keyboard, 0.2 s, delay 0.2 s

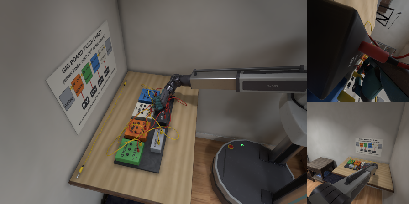R -27 819 752, -93 34 -11, 15 11 -98, 0, tips 16 37 104, 19 58 103, 7 32 69, -8 29 64, -17 31 56. Base. Camera 902, -1 72 69, 100 1 0

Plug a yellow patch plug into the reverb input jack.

> r3
